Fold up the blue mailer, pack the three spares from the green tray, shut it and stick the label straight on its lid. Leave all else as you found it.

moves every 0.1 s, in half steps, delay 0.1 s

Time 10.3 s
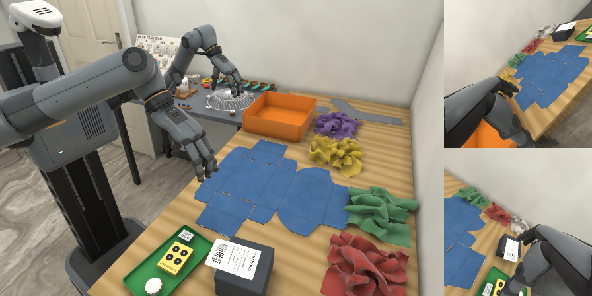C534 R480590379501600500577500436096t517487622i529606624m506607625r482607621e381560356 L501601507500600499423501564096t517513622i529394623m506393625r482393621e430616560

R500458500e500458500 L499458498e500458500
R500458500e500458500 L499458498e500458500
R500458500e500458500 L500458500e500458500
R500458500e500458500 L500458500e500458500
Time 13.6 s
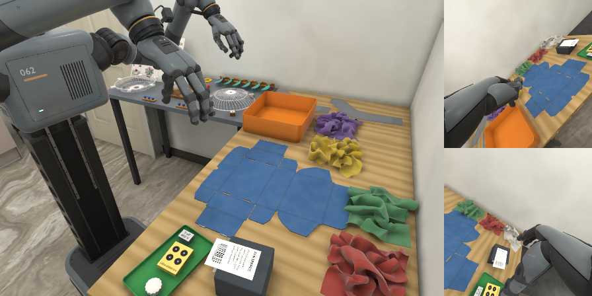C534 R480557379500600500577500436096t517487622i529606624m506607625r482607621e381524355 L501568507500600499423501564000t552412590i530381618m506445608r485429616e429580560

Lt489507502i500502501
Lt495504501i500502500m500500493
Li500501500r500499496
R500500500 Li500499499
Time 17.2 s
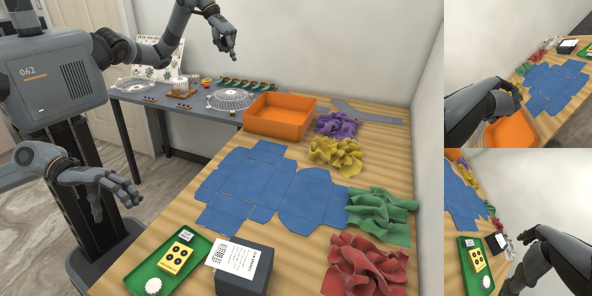C534 R433615364543582462588452495096t517487622i529606623m506607625r482607621e307615381 L500568507500600499423501564000t535423595i529393623m506460565r487462559e429580560

R448532510543524508500e468496529
R460522510533520507500e476496522
R470516507526514506500
R481510503515508503500
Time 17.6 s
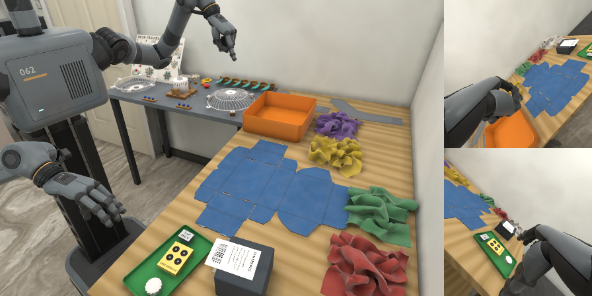C534 R422622367533593483587463467096t517487622i529606623m506607625r482607621e300614388 L500568507500600499423501564000t535423595i529393623m506460565r487462559e429580560

R492506502505504502500
R498502501
hold
hold
L499502494500502500500
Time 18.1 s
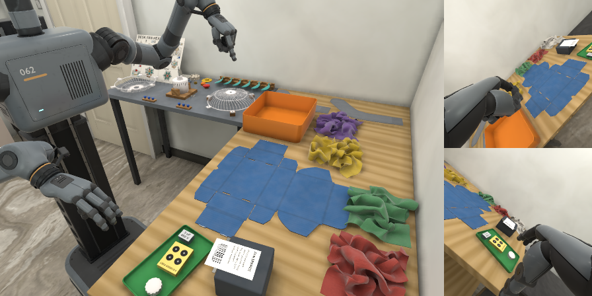C534 R420623368532594486586466463096t517487622i529606623m506607625r482607621e298614390 L501568507500600499423501564000t535423595i529393623m506460565r487462559e429580560

L495516471498516501500
L490532444495530503500
L489540431493536504500
L488540429493538504500
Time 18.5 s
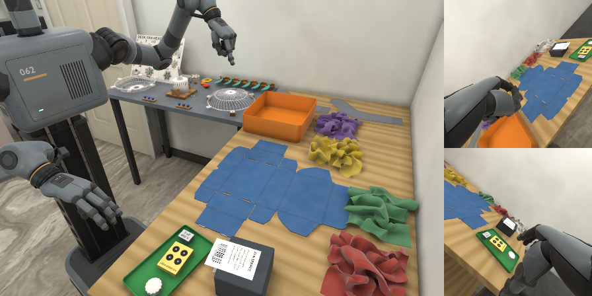C534 R420623368532594486586466463096t517487622i529606623m506607625r482607621e298614390 L499571501499600497431501573000t535423595i529393623m506460565r487462559e430581559

L489540431492538502500
L489540431492536502500
L489540431492536502500
L489540431493536504500
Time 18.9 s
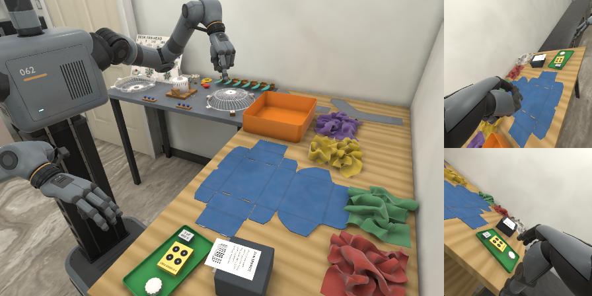C534 R420623368532594486586466463096t517487622i529606623m506607625r482607621e298614390 L497580485495600493454504589000t535423595i529393623m506460565r487462559e433583556

L489540431495536503500
L489540431492536502500
L489540431492536502500
L489540431492536502500
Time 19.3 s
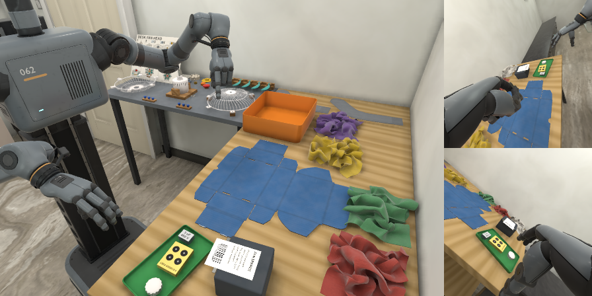C534 R420623367532594486586466463096t517487622i529606623m506607625r482607621e298614390 L494589470491599490480508598000t535423595i529393623m506460565r487462559e439583552

L489540431493536504500
L492540431493536504500
L492538431492536502500
L489538431492536502500
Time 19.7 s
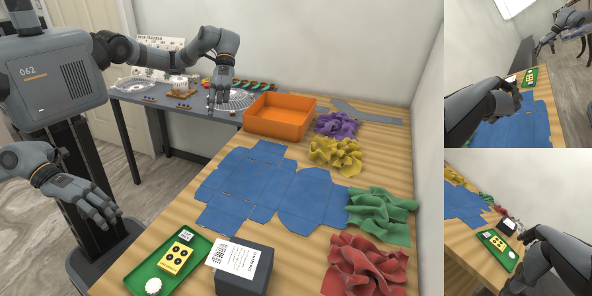C534 R420623368532594486586466463096t517487622i529606623m506607625r482607621e298614390 L491598454485598489508513599000t535423595i529393623m506460565r487462559e449584545

L489540431492536502500
L491540430492536502500
L491540430493536504500
L491540430493536504500
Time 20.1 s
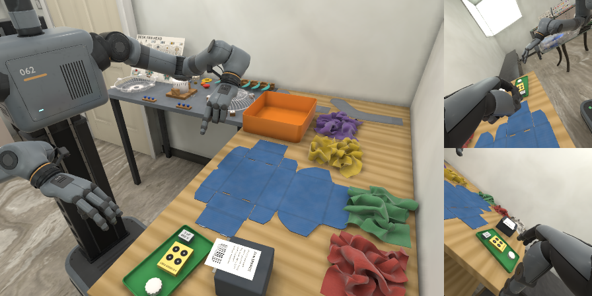C534 R420623368532594486586466463096t517487622i529606623m506607625r482607621e298614390 L489606438480597488535519592000t535423595i529393623m506460565r487462559e458587533

L491538430494536501500
L490536435494532501500
L494522460496520500500
hold
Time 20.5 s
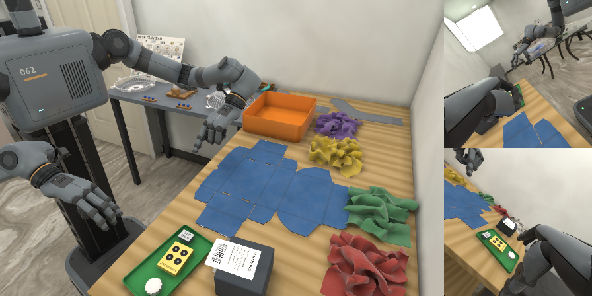C534 R420623367532594486586466463096t517487622i529606623m506607625r482607621e298614390 L486615423475596490558523578000t535423595i529393623m506460565r487462559e464591515

hold
hold
hold
L499500498
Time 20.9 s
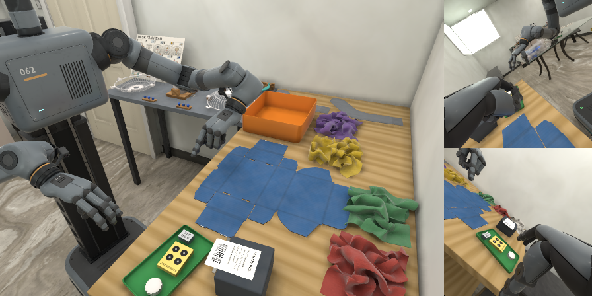C534 R420623368532594486586466463096t517487622i529606623m506607625r482607621e298614390 L486616422475596490560524576000t535423595i529393623m506460565r487462559e465591513

B500500502
B500500507
B500500515
B500500524
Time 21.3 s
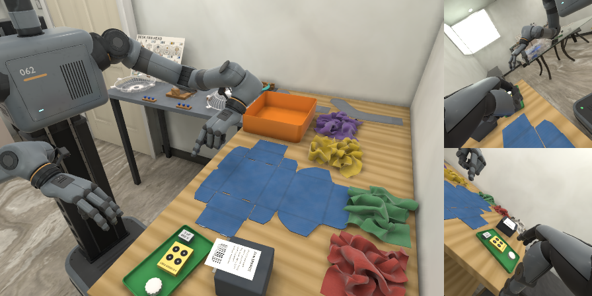C534 R421623368532594487587466464096t517487622i529606623m506607625r482607621e299614389 L486616422475596490560524577000t535423595i529393623m506460565r487462559e465591514

R501500502 L501500502 B500500532
L502500504 B500500539
R501500502 B500500545
B500500551
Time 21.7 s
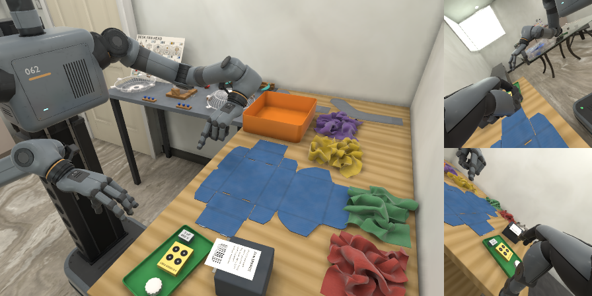C534 R429623374533594489590466472096t517487622i529606623m506607625r482607621e306614385 L489616434476596487552524582000t535423595i529393623m506460565r487462559e460591524

B500500557
B500500563
R501498502 L499500503 B500500568
B500500573
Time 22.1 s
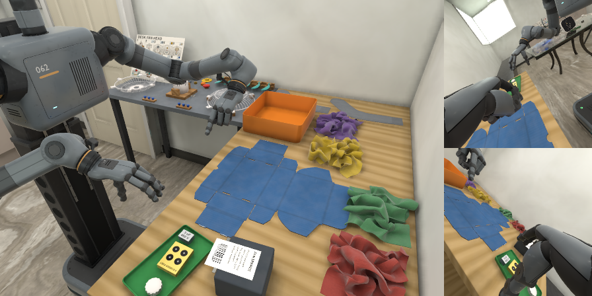C534 R443623388534594495593466487096t517487622i529606623m506607625r482607621e320614377 L493616457478596483538524589000t535423595i529393623m506460565r487462559e448591540

B500500577
B500500580
R500500500 B500500582
B500500583
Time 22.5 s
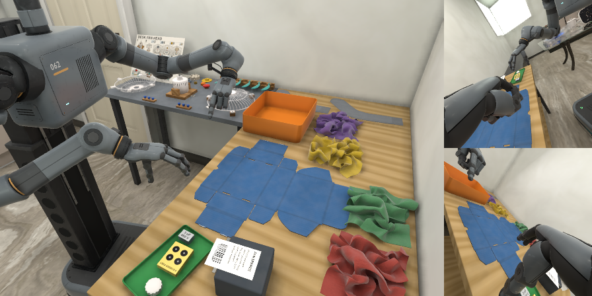C534 R459623410534594503593466509096t517487622i529606623m506607625r482607621e341614372 L491616489483596479517524596000t535423595i529393623m506460565r487462559e428591560

B500500584
B500500584
B500500584
B500500582
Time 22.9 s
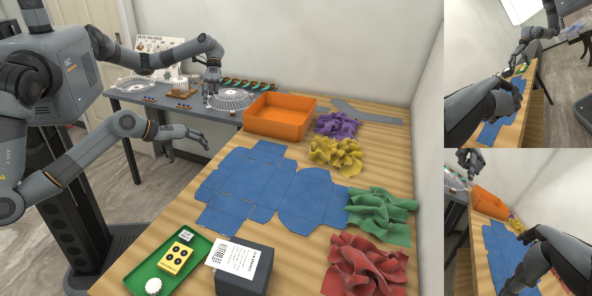C534 R469623438532594511588466532096t517487622i529606623m506607625r482607621e365614371 L480616522488596475492524597000t535423595i529393623m506460565r487462559e403591575

B500500580
B500500576
B500500573
B500500568
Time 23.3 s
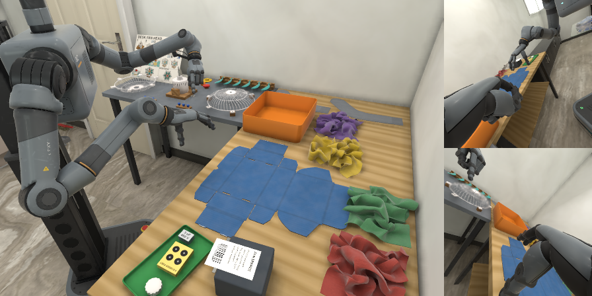C534 R472623466529594519578466552096t517487622i529606623m506607625r482607621e387614376 L463616551495596473469524592000t535423595i529393623m506460565r487462559e375591583

B500500563
B500500558
B500500552
B500500545
